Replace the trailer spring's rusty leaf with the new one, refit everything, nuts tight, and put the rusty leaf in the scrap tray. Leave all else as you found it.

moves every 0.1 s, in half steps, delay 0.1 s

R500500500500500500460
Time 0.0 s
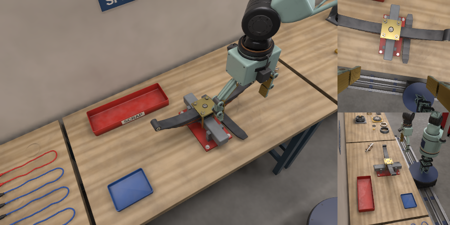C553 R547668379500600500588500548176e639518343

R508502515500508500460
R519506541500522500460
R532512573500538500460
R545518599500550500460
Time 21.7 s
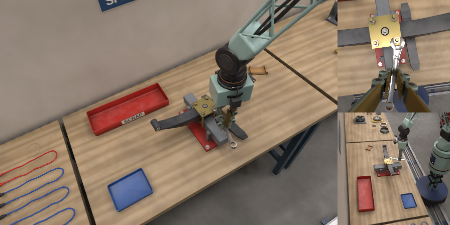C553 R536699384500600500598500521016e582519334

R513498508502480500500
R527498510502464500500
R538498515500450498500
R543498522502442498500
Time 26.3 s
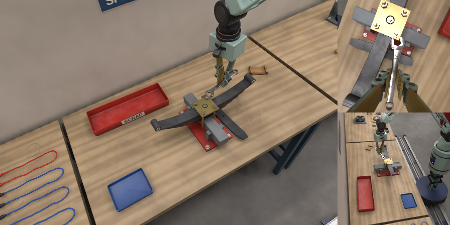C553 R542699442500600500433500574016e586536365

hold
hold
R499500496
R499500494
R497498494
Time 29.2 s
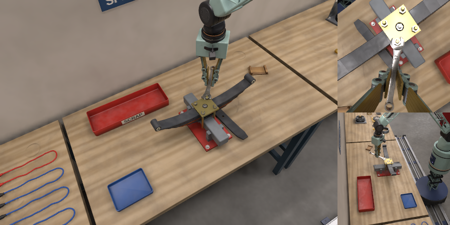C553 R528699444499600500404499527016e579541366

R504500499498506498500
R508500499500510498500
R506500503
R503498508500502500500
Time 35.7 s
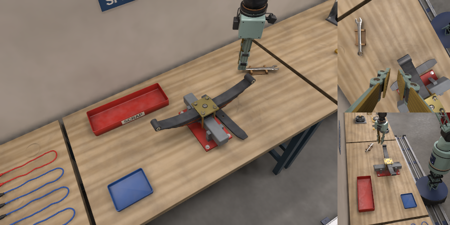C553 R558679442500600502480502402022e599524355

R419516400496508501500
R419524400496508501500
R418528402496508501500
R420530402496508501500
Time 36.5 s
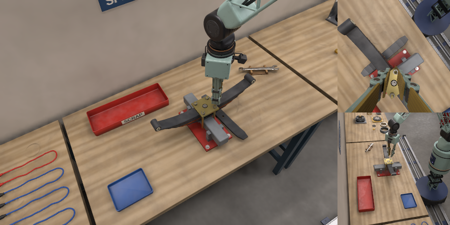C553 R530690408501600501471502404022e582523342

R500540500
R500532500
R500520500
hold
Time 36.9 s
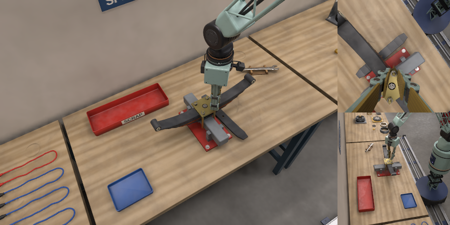C553 R530697408500600500471500404022e580525345

hold
hold
R487500504
R477500509
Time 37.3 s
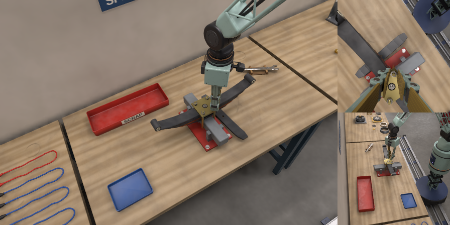C553 R529697408500600500471500404022e580526345

R478502513
R494500511
R528500500
R556500485
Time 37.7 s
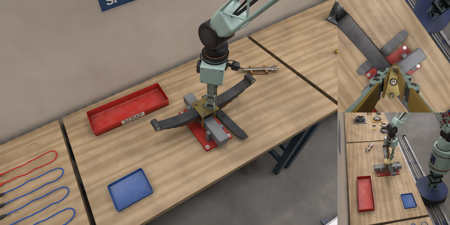C553 R528697409500600499471499404023e579527346

R547498478502500500500
R513500478
R465502493
R440500512
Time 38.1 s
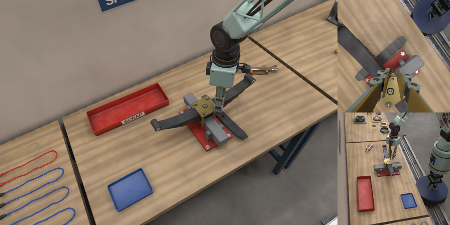C553 R532697406499600501470500404024e581524344

R453502522
R489502521
R536502505
R562500488
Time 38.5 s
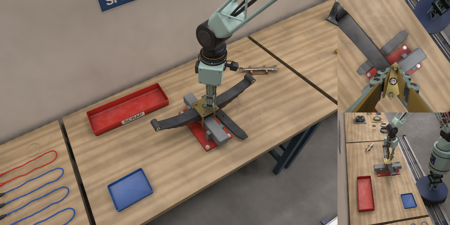C553 R528697409501600499471500404024e579527346

R547500478
R511500479
R465500493
R440500512
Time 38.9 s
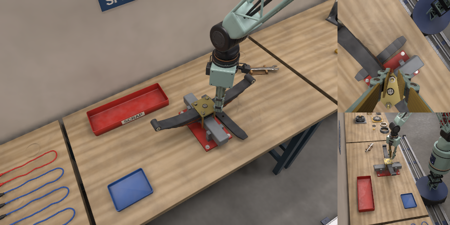C553 R532697406499600501470500404024e581524344

R453502522
R489502521
R535500507
R560500486
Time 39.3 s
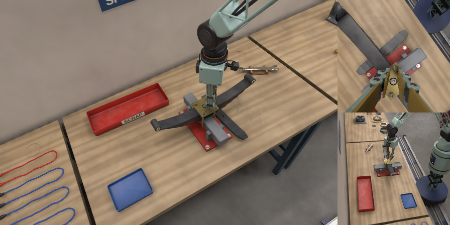C553 R528697409501600499471500404024e579527346

R547500478
R511500477
R465500493
R440500512
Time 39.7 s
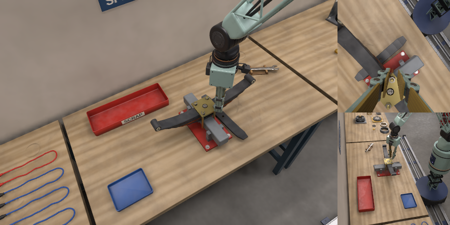C553 R532697406500600501470501405024e581524344

R450502524
R489502523
R535500507
R560500486
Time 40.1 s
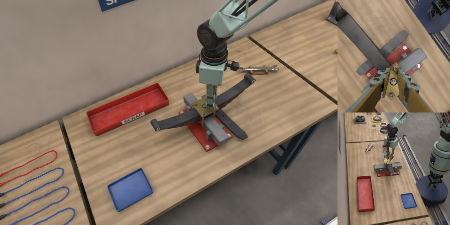C553 R528697409501600499471499404024e579527346

R548498476
R509498477
R463500493
R440500514
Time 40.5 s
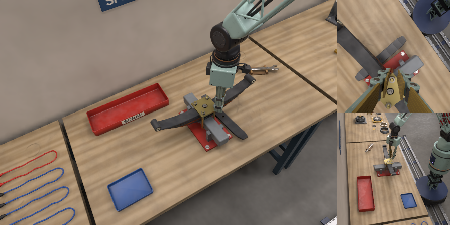C553 R532697406499600501470501405024e581524344

R453502522
R489502521
R535500507
R560500488
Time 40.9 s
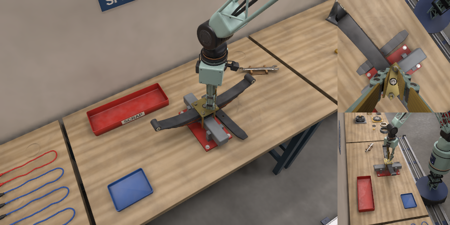C553 R528697409501600499471499404024e579527346

R548500476
R511500479
R465500493
R440500512
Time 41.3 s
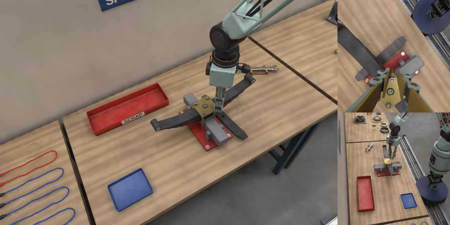C553 R532697406500600501470500405023e581524344

R451500522
R489502523
R535500507
R562500488
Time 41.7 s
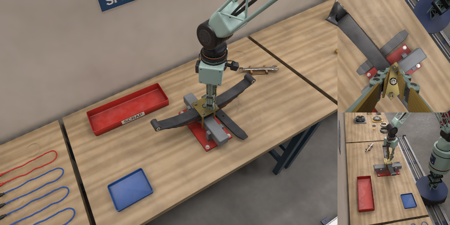C553 R528697409501600499471499404023e579527346

R552500489
hold
hold
hold
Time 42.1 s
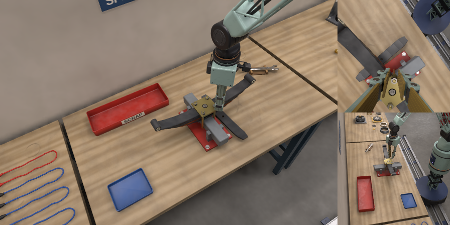C553 R534697407499600499471499404023e583524345

R497500492
R488500484
R463500493
R440500512
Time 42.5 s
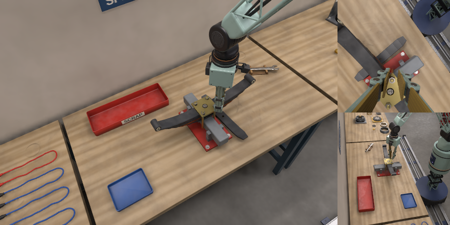C553 R532697406500600500470500404024e581525344

R453502522
R491500523
R537498507
R560500488
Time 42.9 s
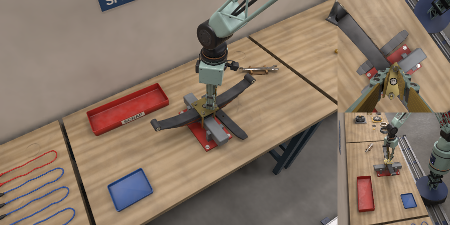C553 R528697409501600499471500404024e579527346

R540500485
R503500490
R480502497
R479500503
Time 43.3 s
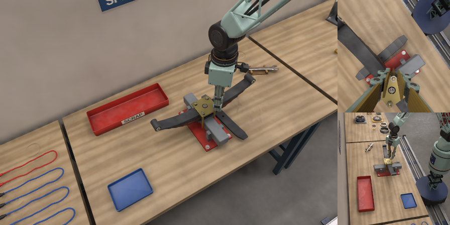C553 R532697407500600500471500404022e581525345

R487500504
hold
hold
hold
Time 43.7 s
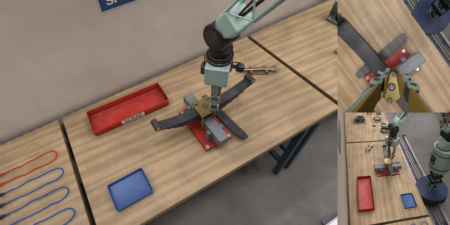C553 R530697407500600500471500404022e580526345

R500498500500470500500
R500496500500440500500
R500494500500428500500
R500496500500432500477
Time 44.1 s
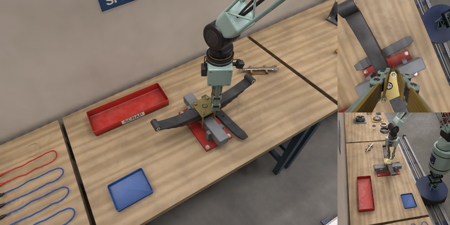C553 R530696408500600500506500400022e580525345

R500498500500456500500
hold
hold
hold
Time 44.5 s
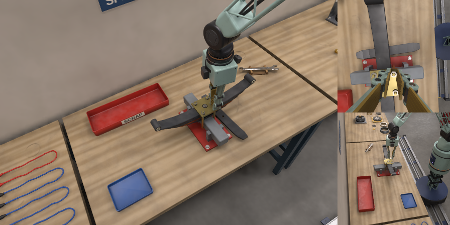C553 R530696408500600500525500403018e580525345

hold
R500498500500466500500
R500496500500432500500
R500496500500420500500
R500498500500422500500
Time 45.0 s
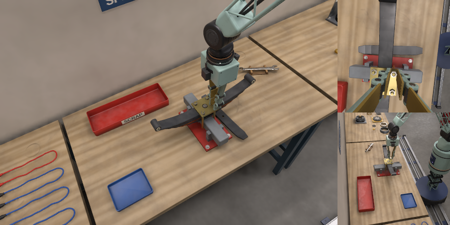C553 R530695408500600500555500416018e581525344

R500498500500436500500
R500498500500466500500
hold
hold
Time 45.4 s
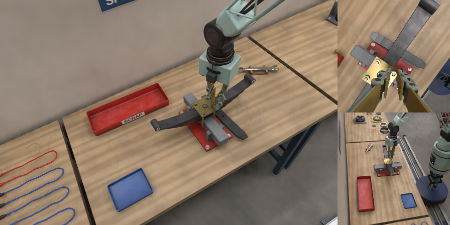C553 R530695408500600500582500442018e581525344

hold
R500496500
R500492500
R500488500
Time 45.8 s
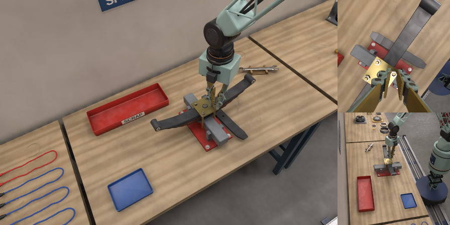C553 R530694408500600500581500442018e581524344

R498484500
R494472497
R487462490500496500500
R461464473498486500500
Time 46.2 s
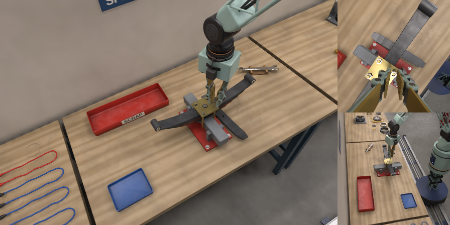C553 R529689407500600500582501443018e583522341

R432474452498474500500
R408482437500468498500
R397482429500464500500
R393480427498462502500
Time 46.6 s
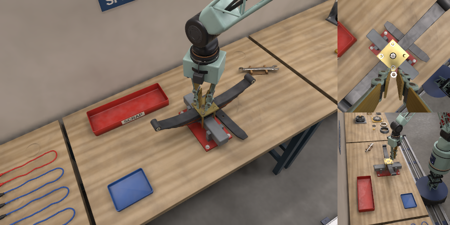C553 R511683394501600501593499463018e574522332

R391480427498462502500
R391482425497462504500
R391486425497462504500
R393496427495462503500
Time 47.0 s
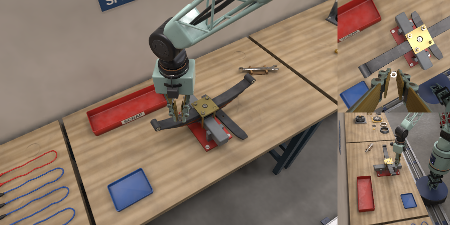C553 R487679378502600501600498491018e563524324

R393512427495462503500
R400544432497464504500
R409570439497468504500
R418590447497472506500
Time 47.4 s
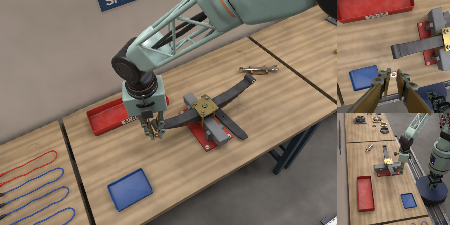C553 R466687364503600501598497517018e548532319

R426598452497474506500
R432602452499474506500
R432604454499476506500
R435600457499478506500
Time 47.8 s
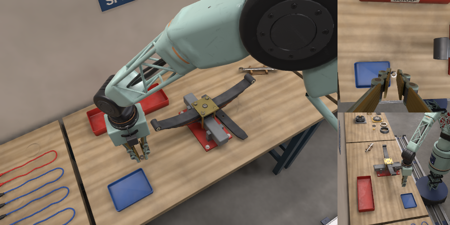C553 R450708353502600500593498536018e530547318

R443592462501480506500
R461568473501486506500
R478546485499492504500
R492522497499496504500
